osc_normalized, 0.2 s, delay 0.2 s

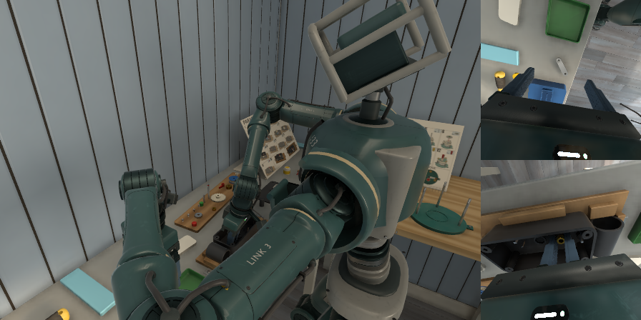R 340 62 885, 21 2 -98, -9 100 0, 15. L 327 366 1029, 0 0 -100, -100 -1 0, 99. Base. Camera -48 632 1494, 48 -76 -43, -84 -54 1

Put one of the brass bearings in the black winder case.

[-0.008, -0.006, -0.001, 0.000, 0.000, 0.000, 1.00, 0.000, 0.000, 0.000, 0.000, 0.000, 0.000, -0.79, 0.000, 0.000, 0.000]
